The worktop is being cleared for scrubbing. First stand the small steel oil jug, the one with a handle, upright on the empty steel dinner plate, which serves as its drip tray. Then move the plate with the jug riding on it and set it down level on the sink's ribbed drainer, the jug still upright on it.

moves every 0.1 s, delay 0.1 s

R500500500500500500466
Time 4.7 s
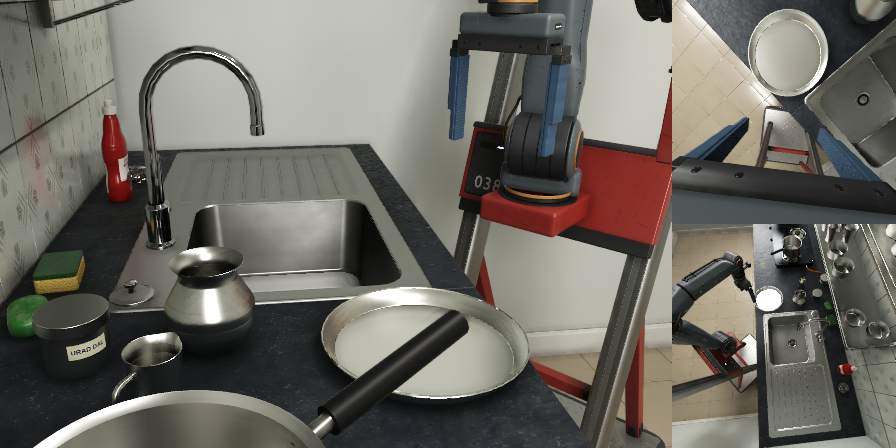C521 R556553459499600500428500569128e607469551

R495502496
R486504490499501501500
R476507482
R468510476498501502500
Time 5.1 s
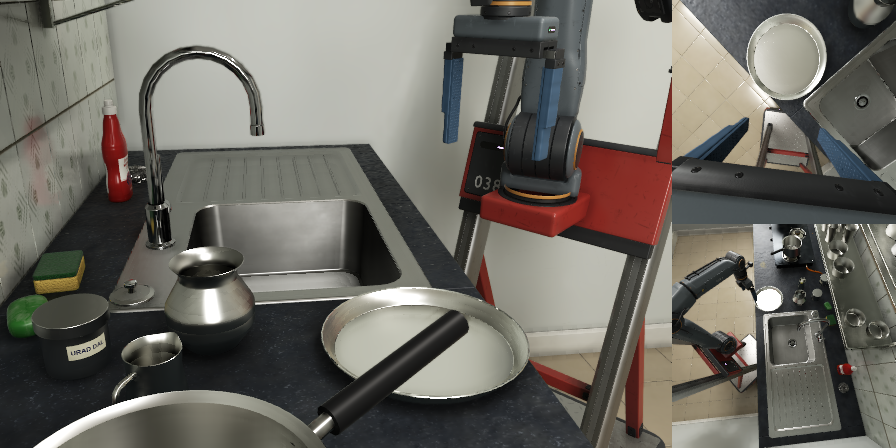C521 R552555457499600499428500570120e605469549

R460513470497501503500
R456513469497502504500
R454515467496502504500
R453515466496502505500
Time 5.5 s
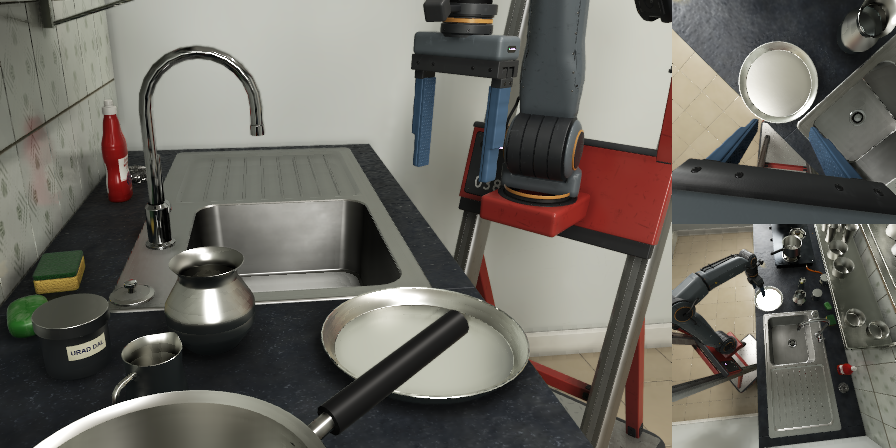C521 R535560445495600496430500571094e597469535

R452515466495502506500
R453515466495502506500
R453515467494502506500
R451516466493502507500
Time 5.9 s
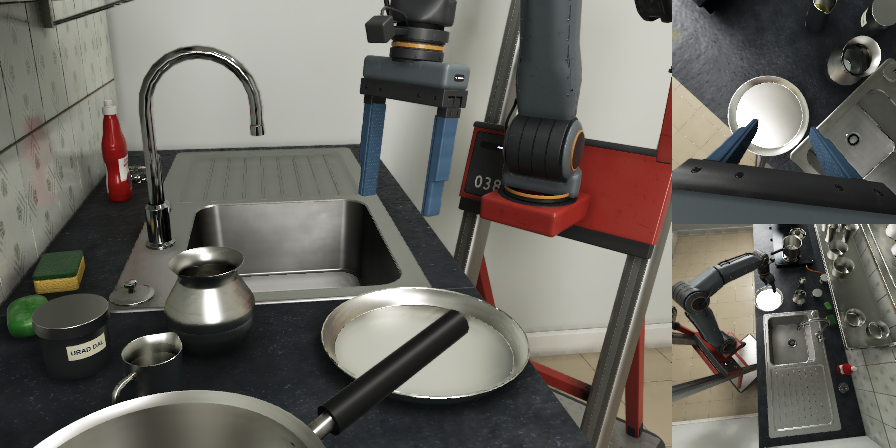C521 R513567429487599489432499573094e584473518

R451515467493502508500
R451515467493502509500
R451516467492502509500
R451516467491502510500
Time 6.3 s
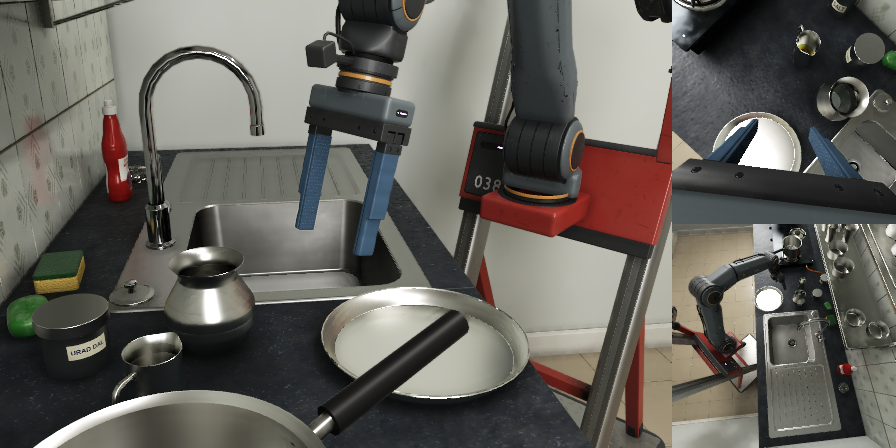C521 R492574415477595481434499575094e574478507

R450515468491502511500
R450515468490502511500
R452515469489502511500
R455514472490502512500
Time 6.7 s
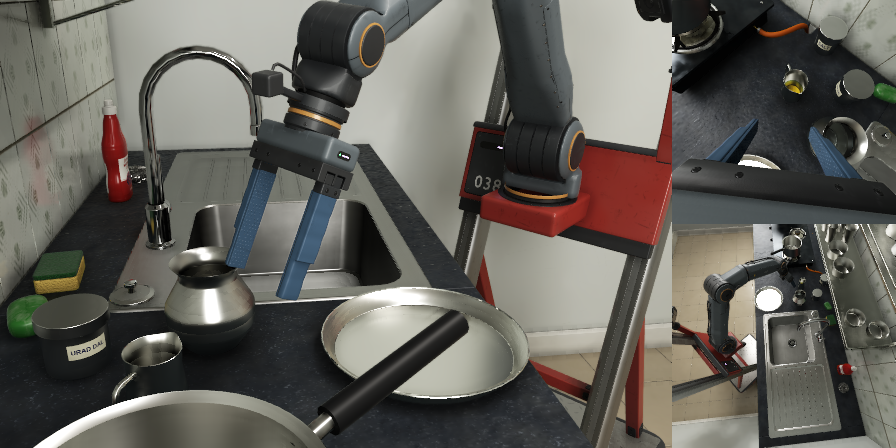C521 R474580404465589471436500577094e567483501

R463510477491502511500
R472508483493502508500
R484504490495501505500
R493501495
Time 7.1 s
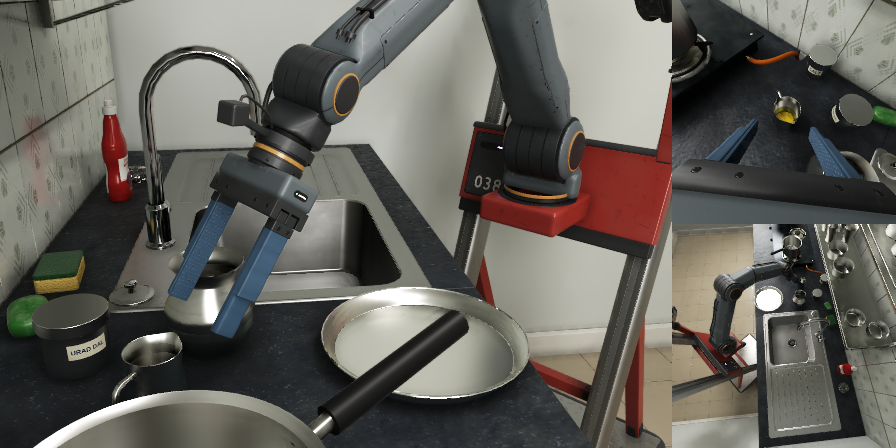C521 R459584395453580463438500579094e559490494

hold
hold
hold
R495501497
R489504494
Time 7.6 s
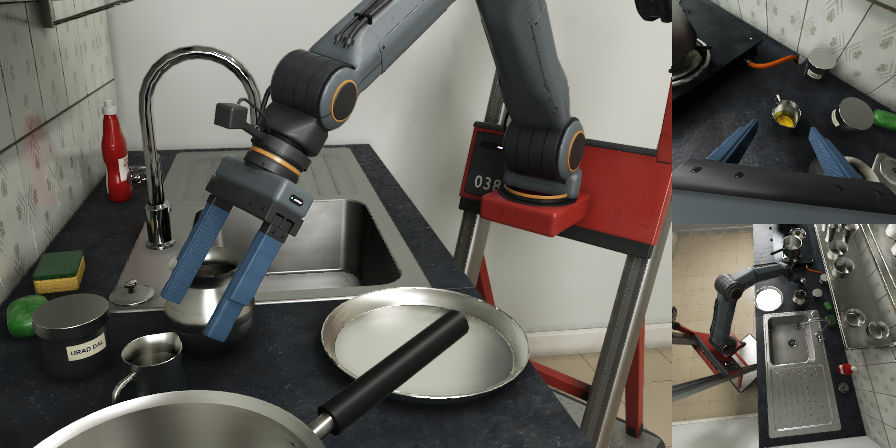C521 R459584395452579462438500579094e559490494

R484514490
R483521487
R482527486
R484525488
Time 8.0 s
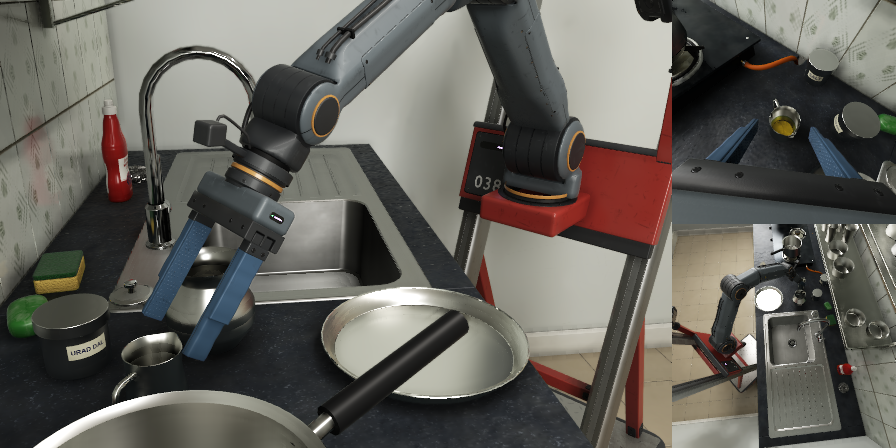C521 R453589391452579462438500579094e554495490

R487521490
R490517492
R491513494
R493510495
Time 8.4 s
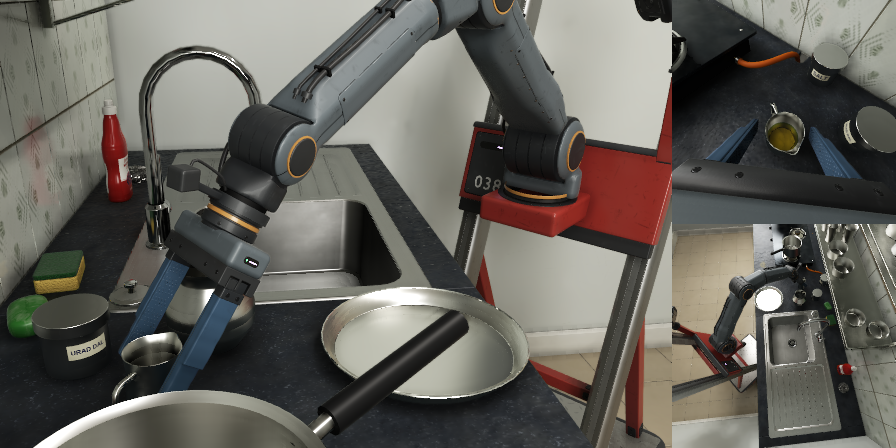C521 R447599386452579462438500579094e549503484

R496505497
hold
hold
R500500500500500500460
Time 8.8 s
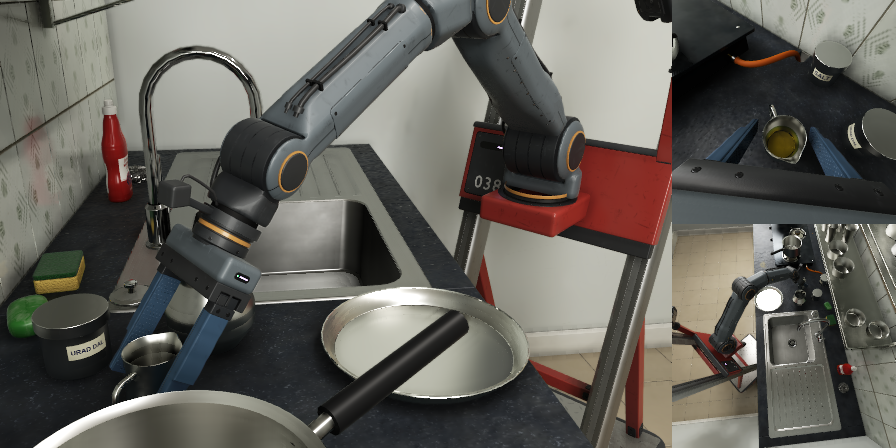C521 R446601385452579462438500579094e547505483

R500500500500500500460
R500500500500500500460
hold
R500500500500500500460
R500500500500500500490
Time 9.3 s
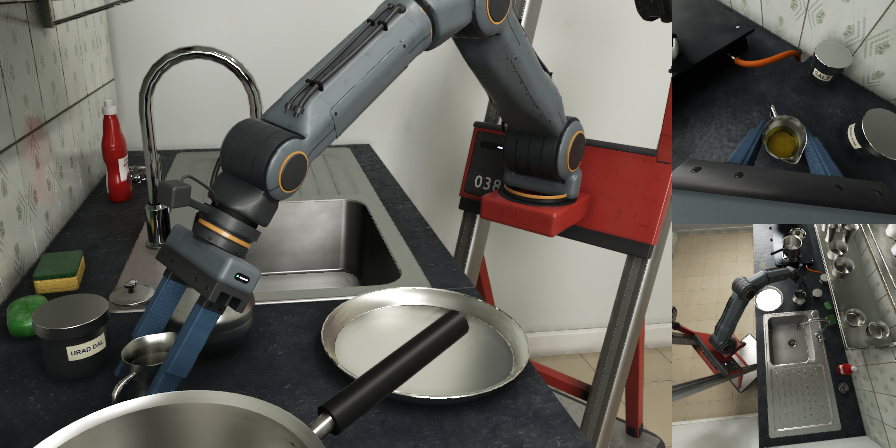C521 R445601385452579462438500579061e547505483

R500500500500500500490
R500500500500500500490
hold
hold
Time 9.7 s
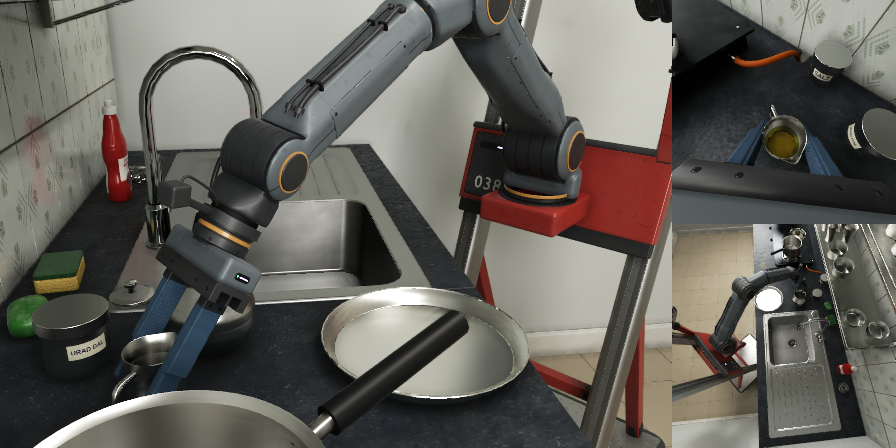C521 R445601385452579462438500579061e547505483

hold
hold
R500492500
R501482501
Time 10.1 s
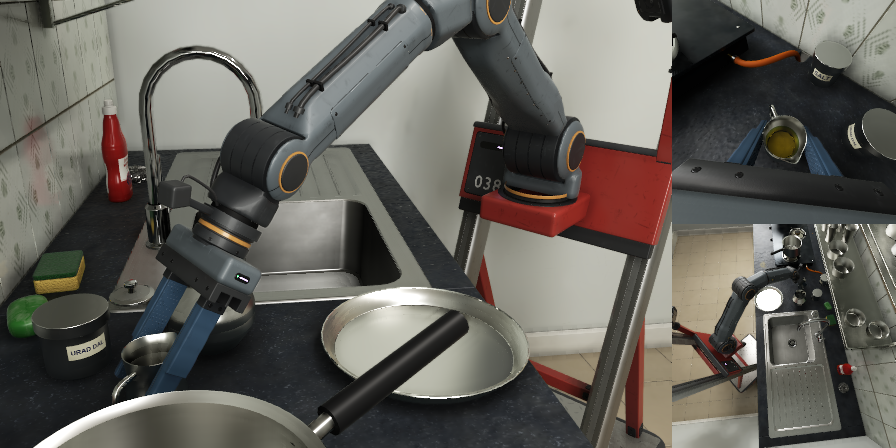C521 R446601385452579462438500579061e547505483

R506470502
R513465505
R527471511
R539483518
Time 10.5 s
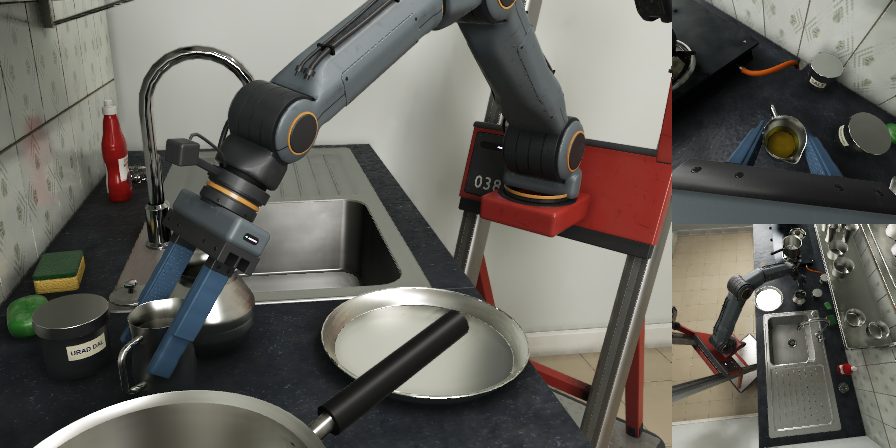C521 R449589387452579462438500579061e550500486

R547493520
R549498521
R549499521
R549499522
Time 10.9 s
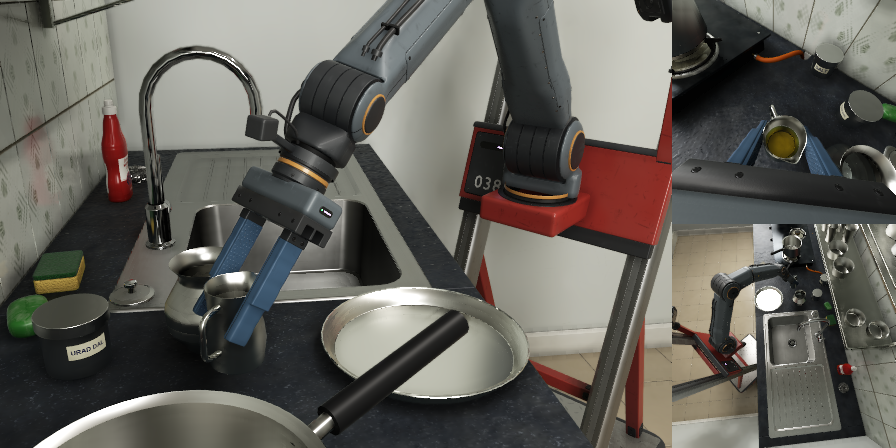C521 R471587396452579462438500579061e566485497

R549500522
R549499521
R549499521
R549499521
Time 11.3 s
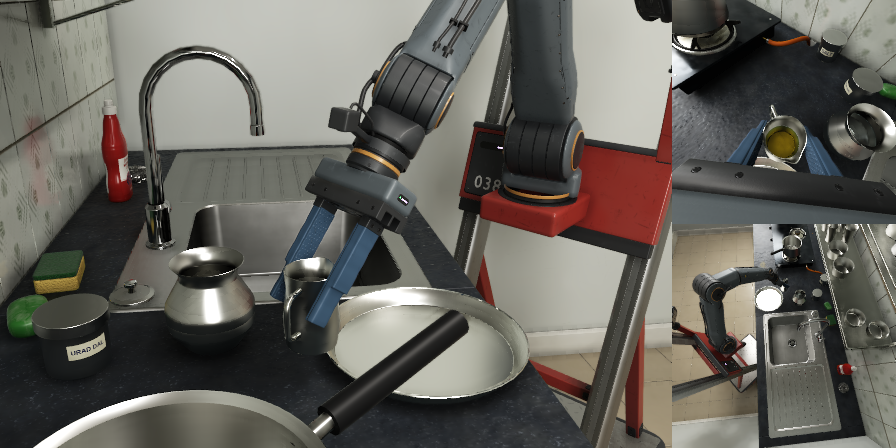C521 R490587404452579462438500579061e575479504

R548500521
R549500521
R548500521
R549500521
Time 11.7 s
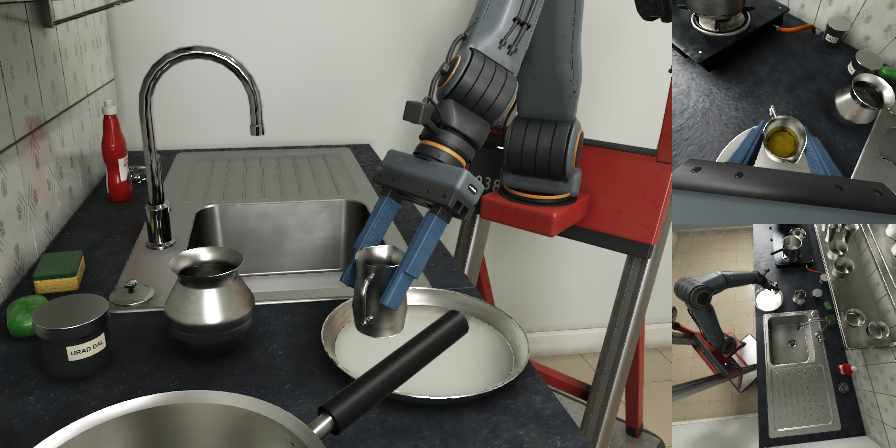C521 R511587413452579462438500579061e586473515

R548500521
R547502520501500500500
R537510516
R526519511
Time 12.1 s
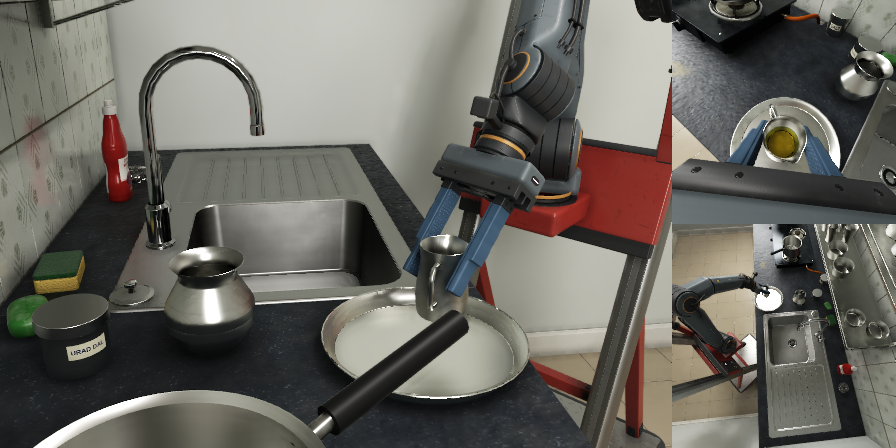C521 R530587421452579462438500579061e595470526

R513521505
R505518502
R501510501
R501503500
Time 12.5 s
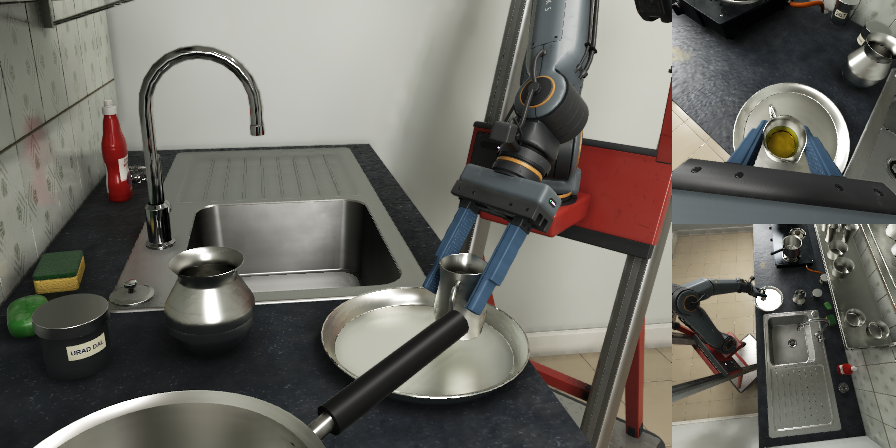C521 R536596423452579462438500579061e596470525

hold
hold
R500503500
R500507500
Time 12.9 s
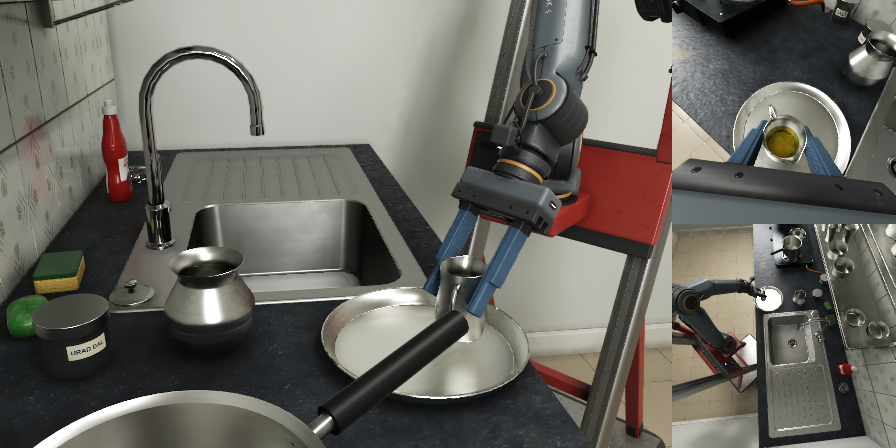C521 R536596423452579462438500579061e596470525

R500510500
R500510500
R500509500
R500508501
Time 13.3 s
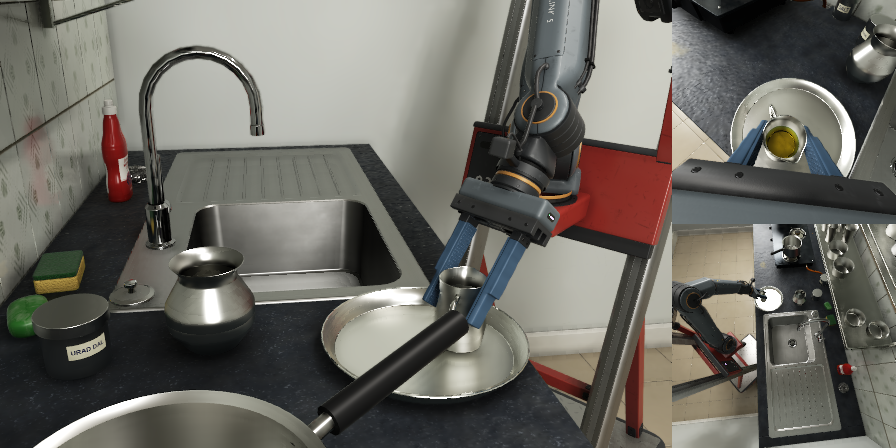C521 R536600423452579462438500579061e595471522

hold
hold
hold
R500505501500500500535
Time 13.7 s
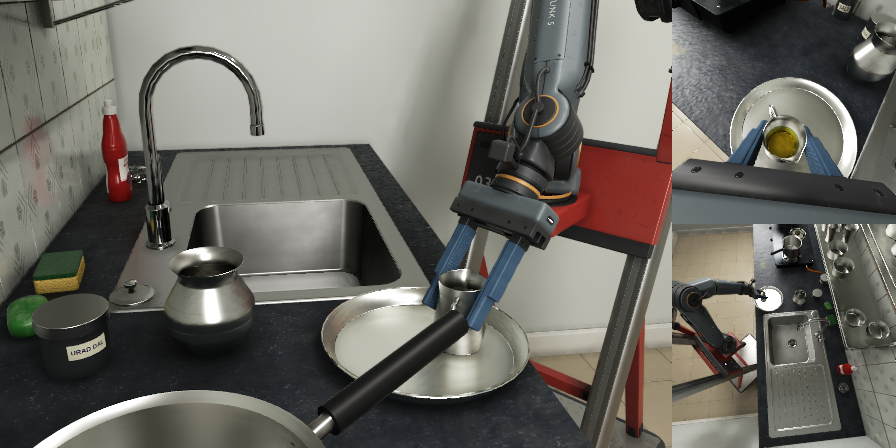C521 R536601423452579462438500579061e594471521

hold
hold
hold
hold
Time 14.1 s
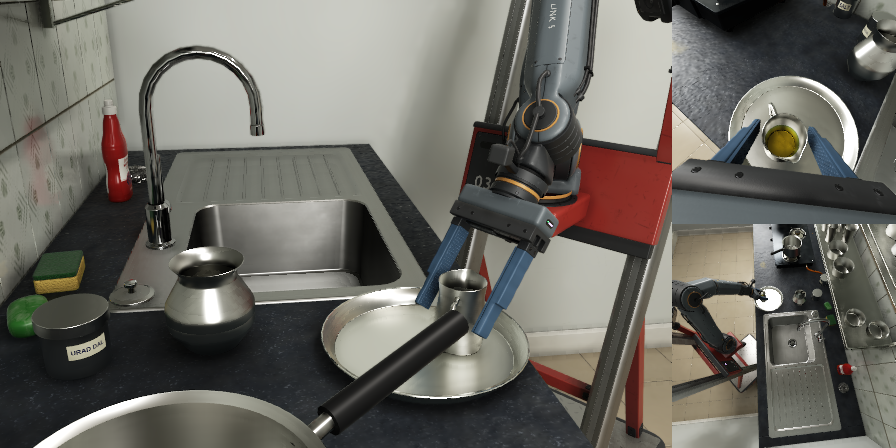C521 R536602423452579462438500579096e594471520

hold
R503494502
R507485505
R514476511
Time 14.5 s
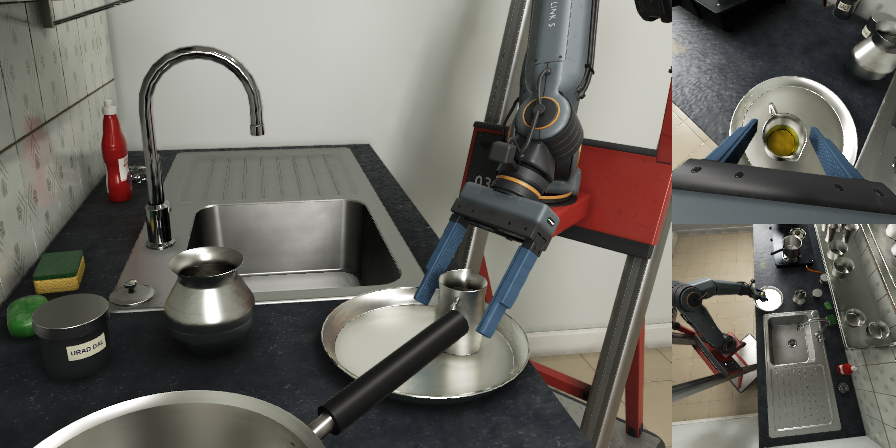C521 R536600424452579462438500579096e594471521

R520470517
R525466520501500500500
R528466520503498501500
R525476515506495502500
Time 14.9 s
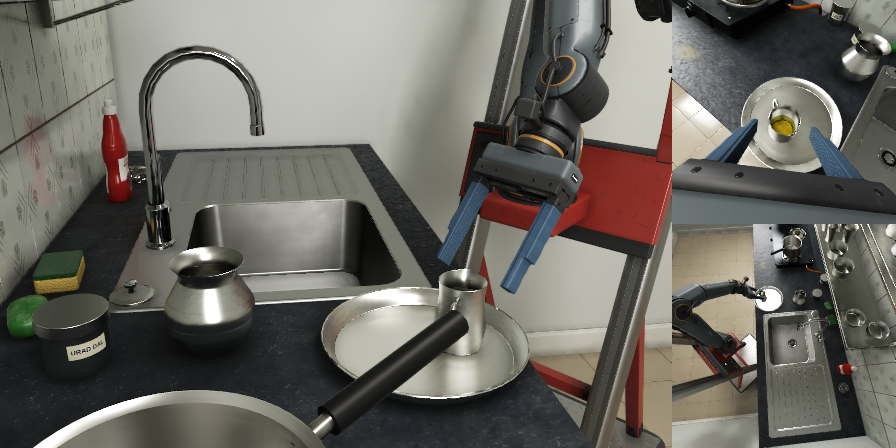C521 R547586431451579462437499578096e601468542

R519490509510492504500
R513503502513489506460
R510509499514488506460
R508510497513488506460
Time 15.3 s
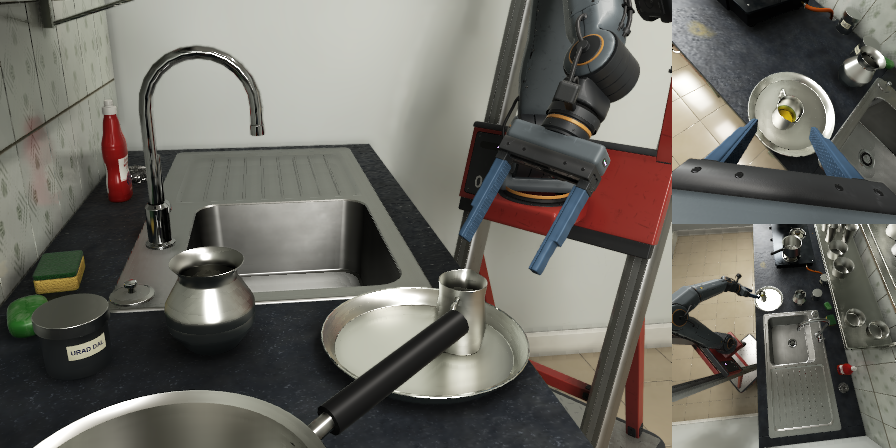C521 R553584434451581468429484568096e602468544

R508511497513488506500
R509511497513488506460
R508511497514488506460
R508510498514488506461
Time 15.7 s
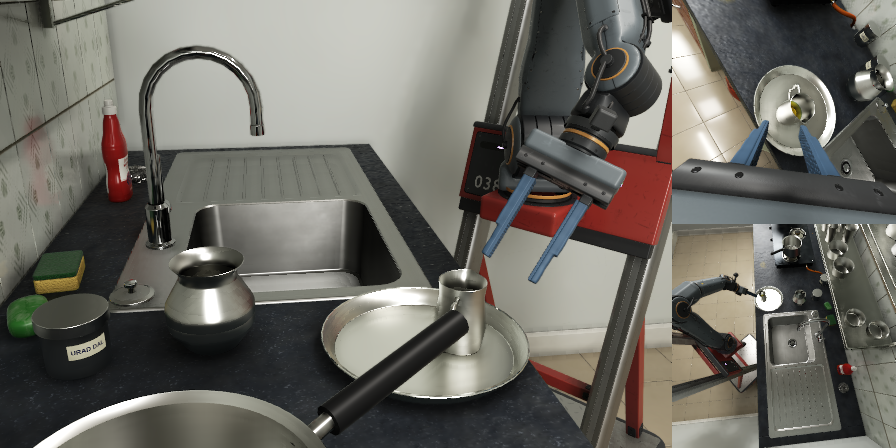C521 R557589432448582475421466550056e601469536

R508510498513489505500
R508510497513489505500
R507510497514488505500
R507510497514488505500
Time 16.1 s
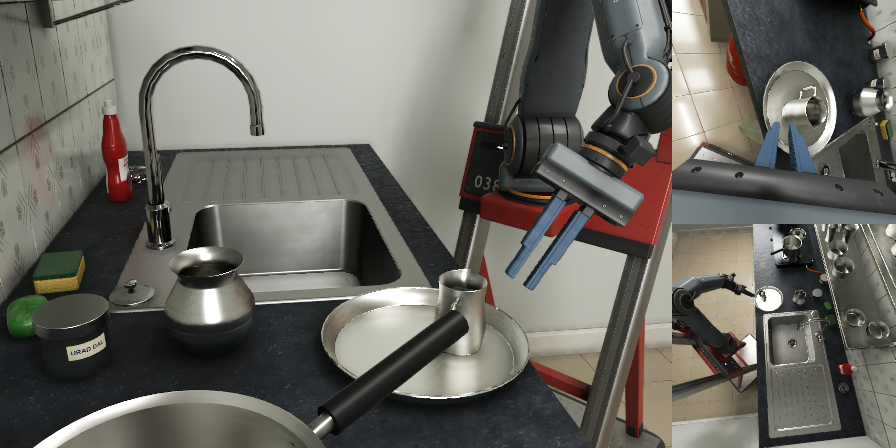C521 R560593431445582482417451528017e601469528

R508510497514488505500
R508511497514488505500
R506513498514489505500
R503516498511491504500
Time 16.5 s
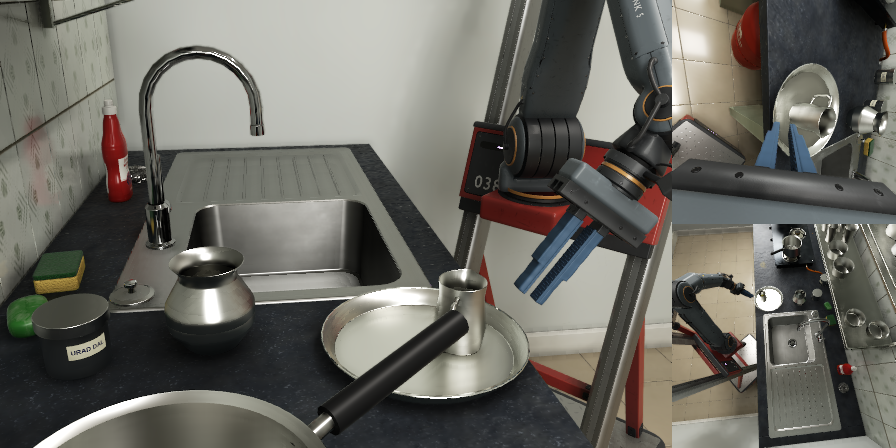C521 R563597430442581490419442502017e602471518

R499517498507494503500
R498513499503497501500
R499507499
hold
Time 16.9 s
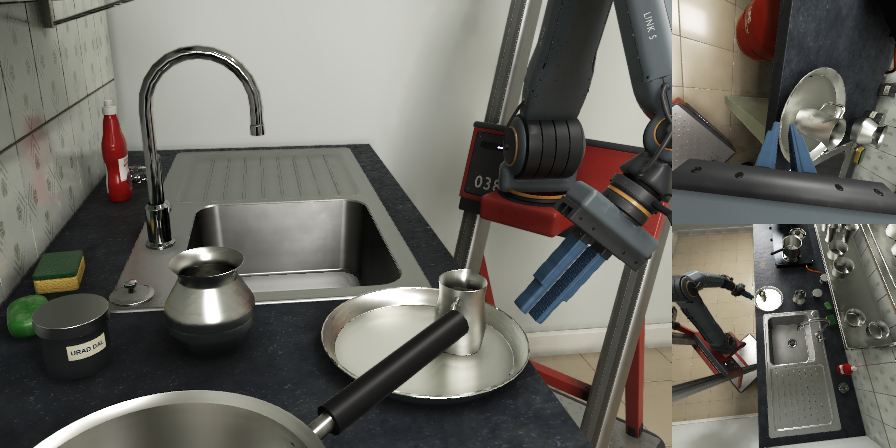C521 R563604429440580493421439490017e603473510

hold
hold
R498506499
R495511498
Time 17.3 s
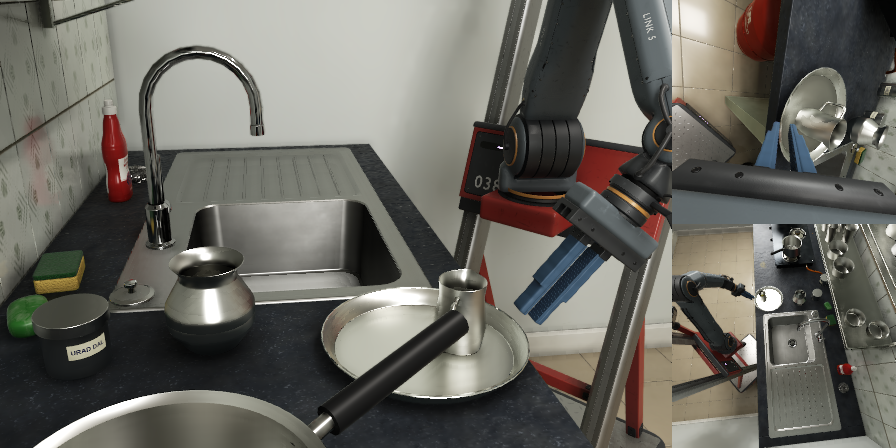C521 R563604429440580492421440490017e603473510

R493514497
R492513498
R491513498
R493510500
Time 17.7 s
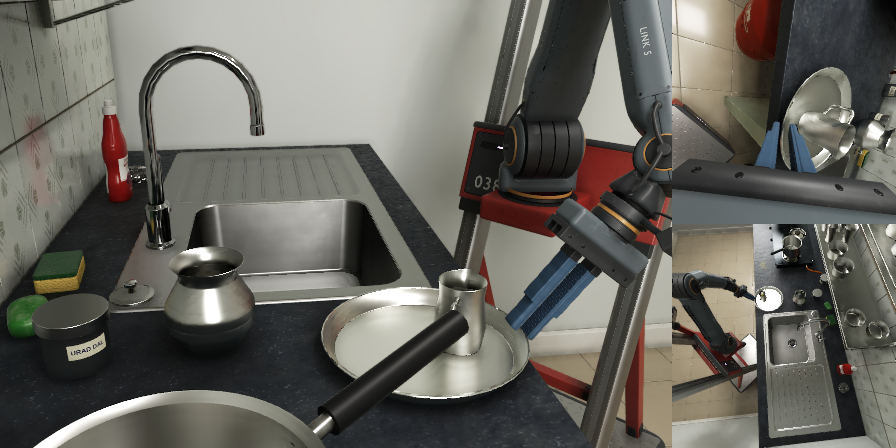C521 R560609428440580493421440490017e602475505

R501506500500500502500
R509501501500500504500
R515500502499500505500
R517500502499500505500
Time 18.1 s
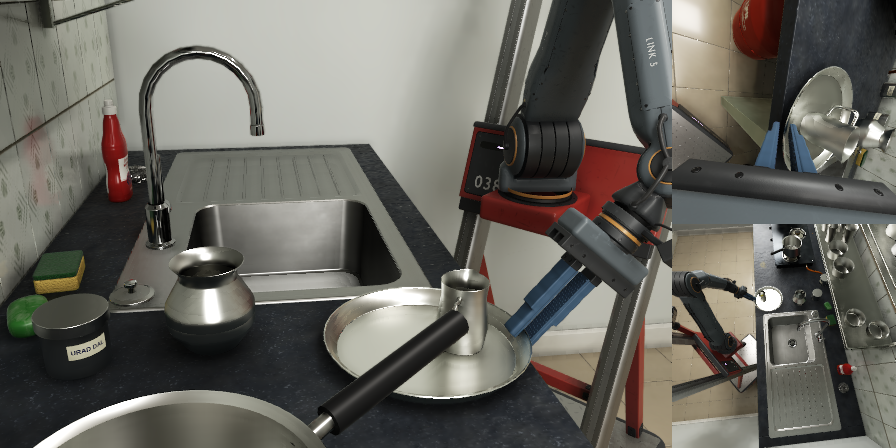C521 R561612428437577493423437491018e603476502

R516501502499500504500
R513500501500500504500
R508500501
R503501500500500500500
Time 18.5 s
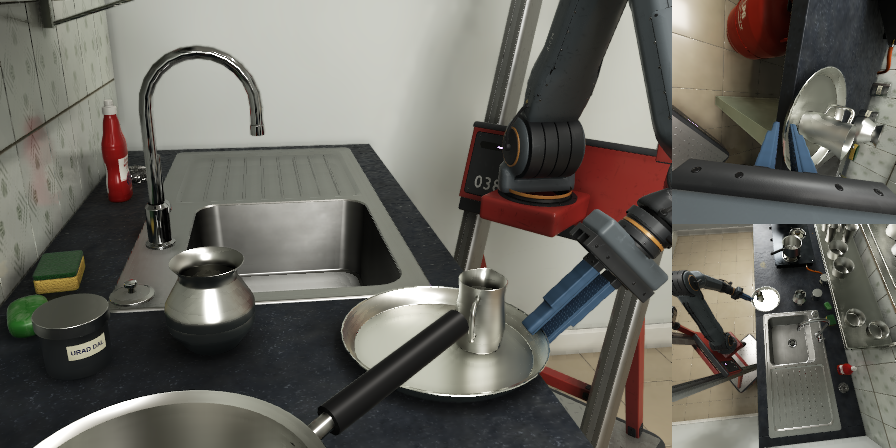C521 R567611429432573492428431491018e607477500

hold
hold
R495504499500500502500
R489507499499500505500
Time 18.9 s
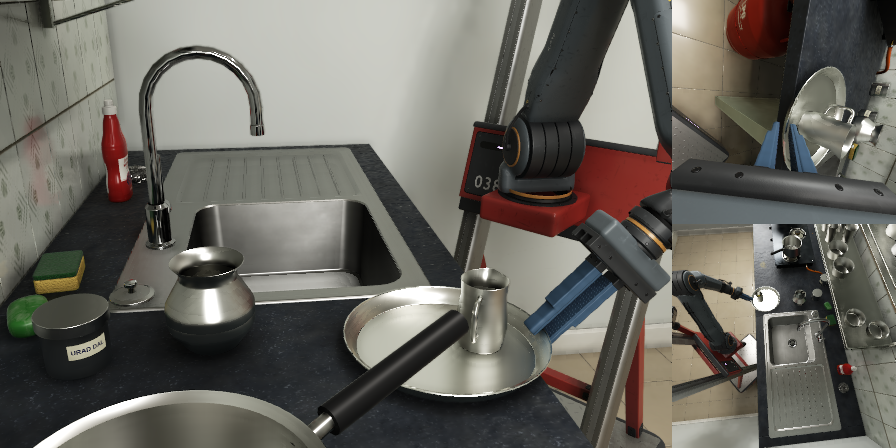C521 R567612429432573492428431491017e607477500

R486508498499500507500
R488506498499500507500
R493504499
R497501500
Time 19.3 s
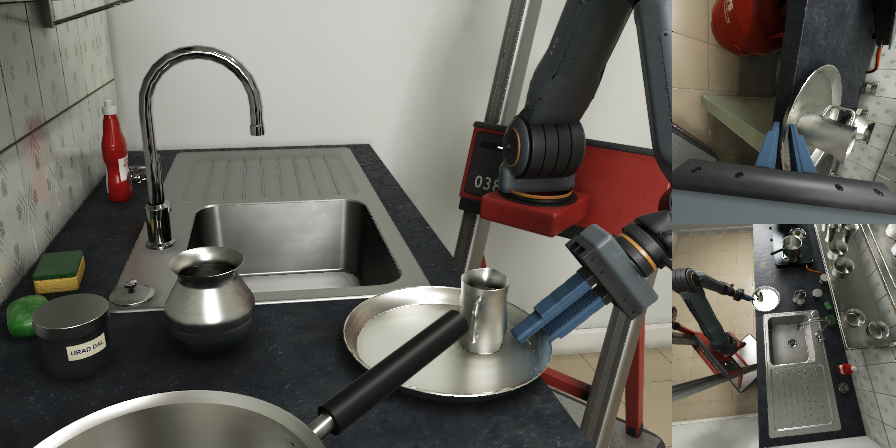C521 R562615428425566491435425492017e608480494

hold
R500500500500500500483
hold
hold
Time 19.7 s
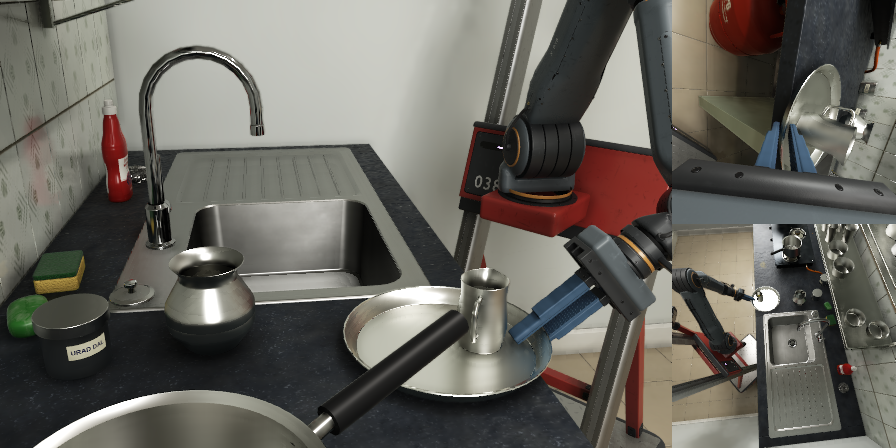C521 R561615428425566491435425492017e608481493

hold
hold
hold
hold
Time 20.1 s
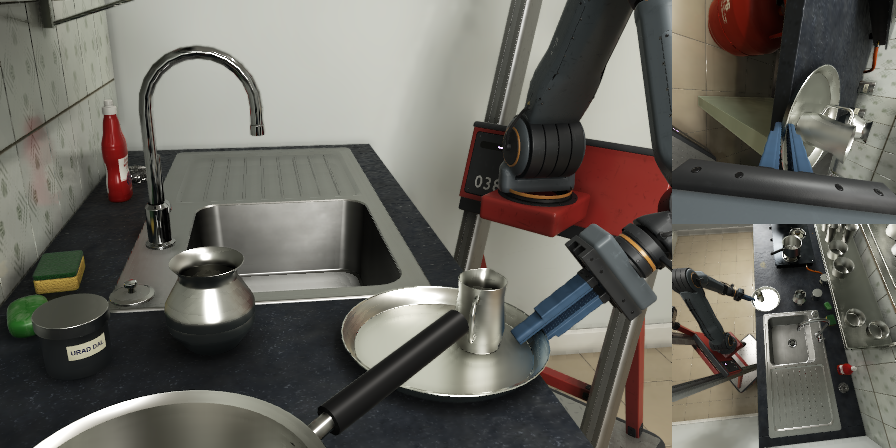C521 R562614428425566491435424492011e608480493

hold
hold
hold
hold
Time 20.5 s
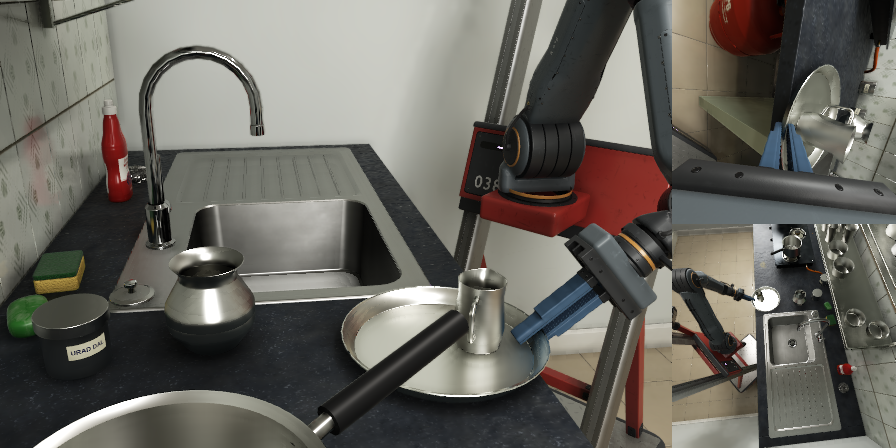C521 R562614428425566491435425492011e608480493

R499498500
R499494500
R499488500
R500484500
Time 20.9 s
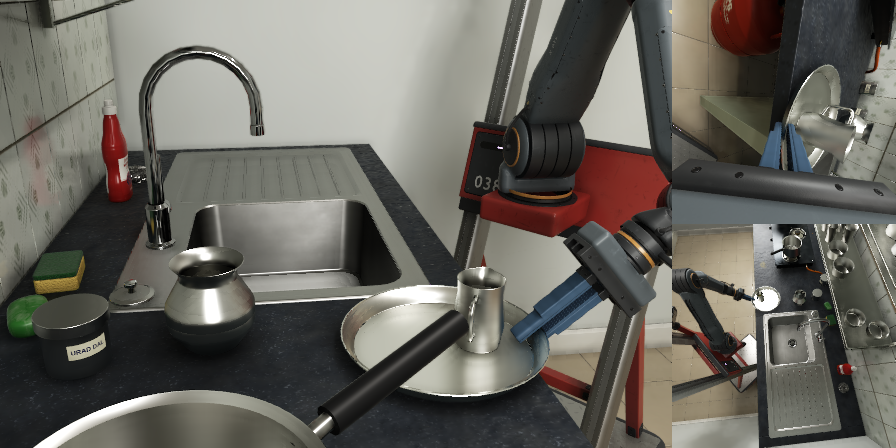C521 R561613428426567491433426492010e607480494

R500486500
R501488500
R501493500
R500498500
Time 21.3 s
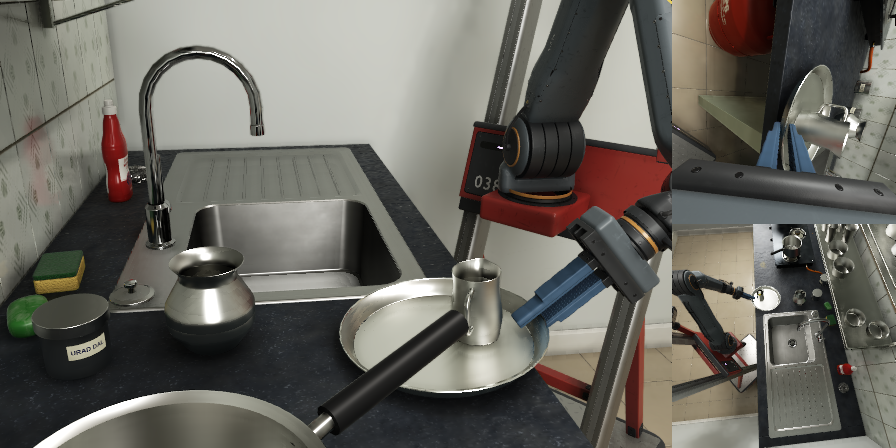C521 R562608428425566491434425492016e607478499

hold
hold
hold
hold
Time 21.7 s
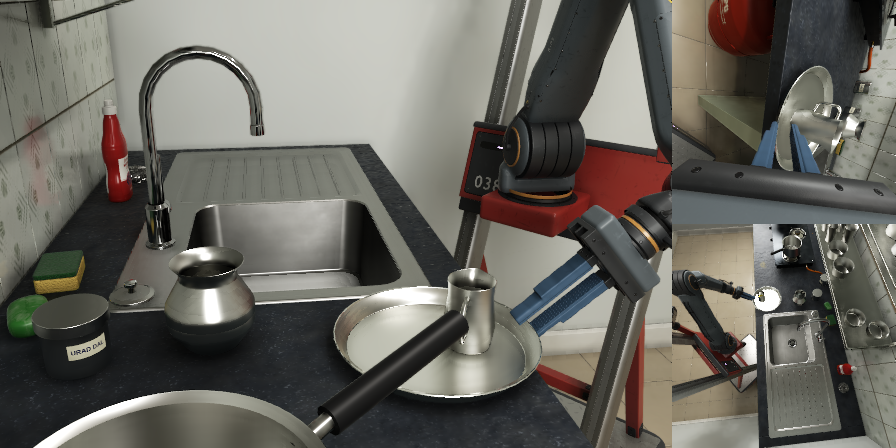C521 R562608428425566491435425492023e607478499

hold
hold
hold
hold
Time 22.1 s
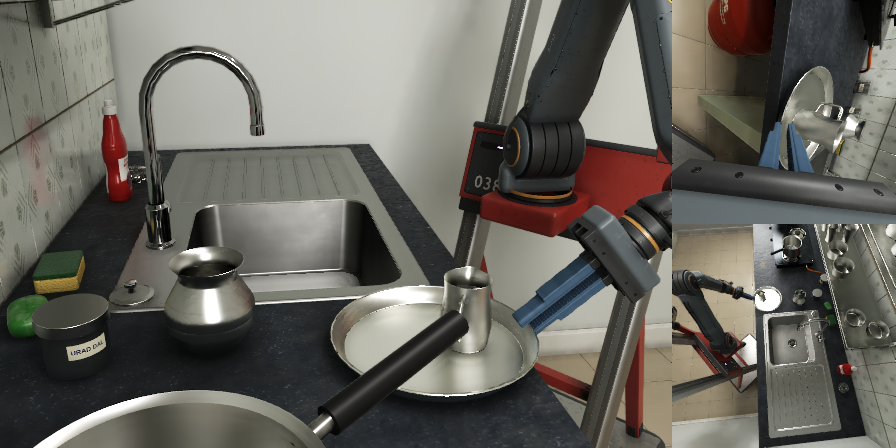C521 R562608428425566491435425492004e607478499

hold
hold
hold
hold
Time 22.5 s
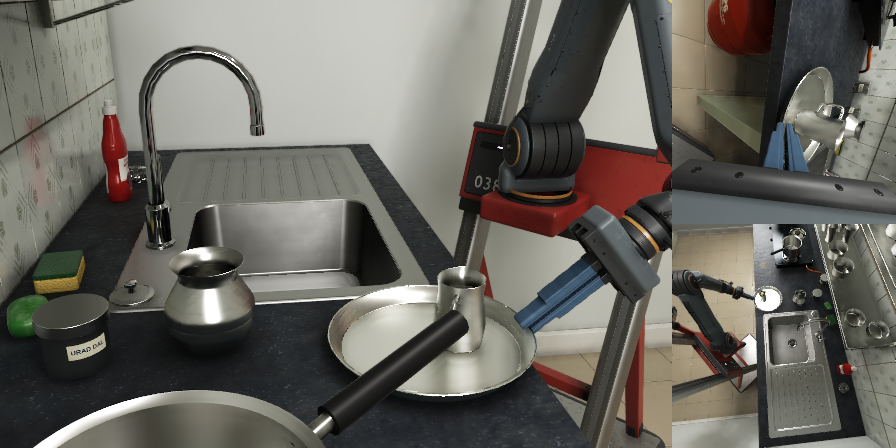C521 R561608428425566491435424492004e607478499

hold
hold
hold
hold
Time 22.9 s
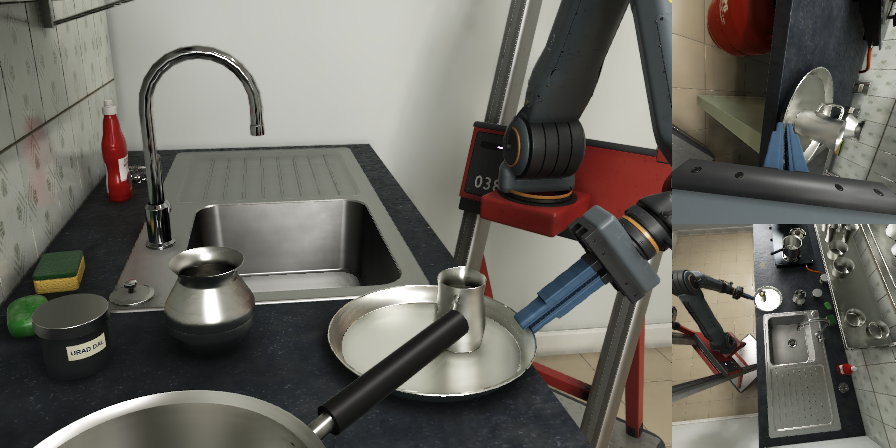C521 R561608428425566491435424492004e607478499

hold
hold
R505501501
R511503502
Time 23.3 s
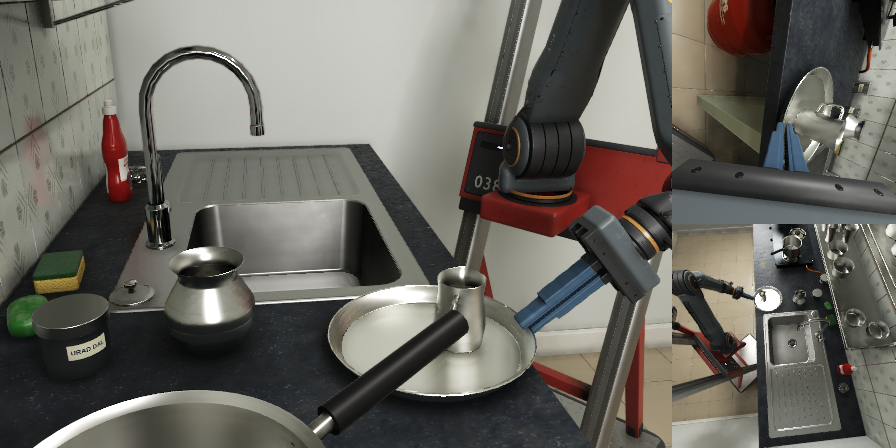C521 R562608428425566491435424492004e607478499

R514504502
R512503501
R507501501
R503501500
